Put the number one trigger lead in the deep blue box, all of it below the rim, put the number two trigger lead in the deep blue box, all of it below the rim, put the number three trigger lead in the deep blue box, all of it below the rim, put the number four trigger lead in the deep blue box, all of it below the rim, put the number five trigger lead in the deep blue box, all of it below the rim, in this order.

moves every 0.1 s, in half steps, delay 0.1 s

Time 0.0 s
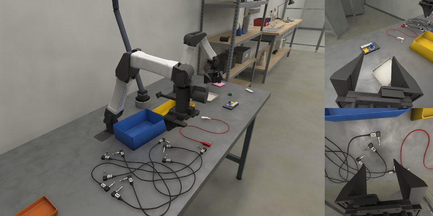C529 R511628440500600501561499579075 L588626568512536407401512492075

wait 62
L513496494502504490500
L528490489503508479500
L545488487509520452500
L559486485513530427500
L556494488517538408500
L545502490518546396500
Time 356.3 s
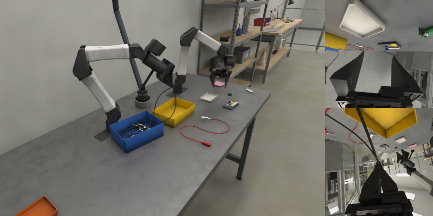C529 R513602496575562524470500595003 L594637566494567426600501493075

hold
hold
hold
hold
hold
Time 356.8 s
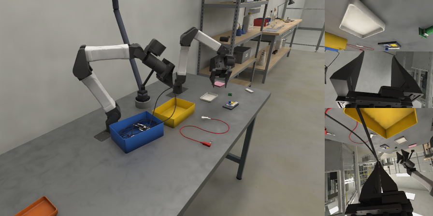C529 R513602496575562524470500595003 L594637566494567426600501493075

hold
hold
hold
hold
hold
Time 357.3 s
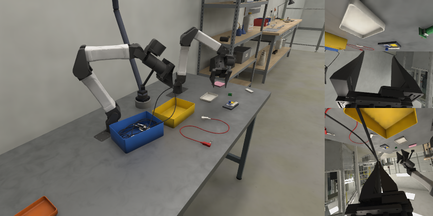C529 R513602496575562524470500595003 L594637566494567426600501493075

hold
R481496493497490505500
R454490482493476514500
R416492468484454527500
R384496459479434540500
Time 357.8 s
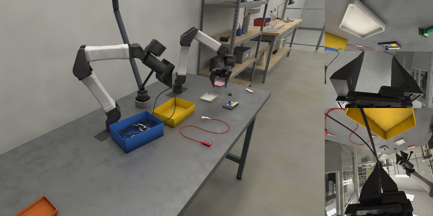C529 R510603493571566526465500594003 L594637566494567426600501493075

R358508457471418549500
R338534456465410557500
R330572450461416561500
R330600437458426561500
R340610425457436554500
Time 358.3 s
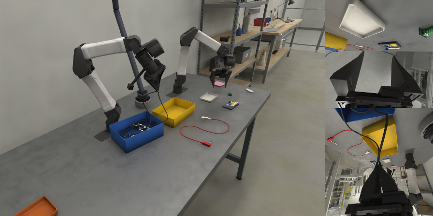C529 R492605484543584533434505575003 L594637566494567426600501493075

R354616416459442544500
R365608408463450533500
R381600405468456521500
R397590410475462511500
R412584418480468507500
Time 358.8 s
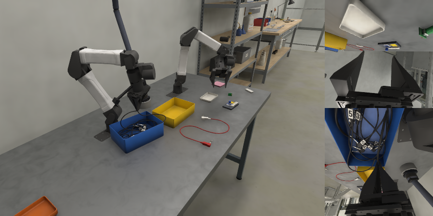C529 R465627468513597521417499556003 L594637566494567426600501493075

R431574425484472503500
R449570430486478502500
R462570432487488501500
R473568433486496499500
R480562438487502498500
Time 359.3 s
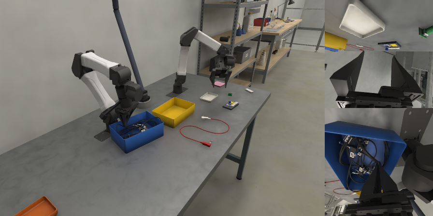C529 R452641456508598516417498555003 L594637566494567426600501493075

R488552447489502499500
R497536460490500498500
hold
hold
hold
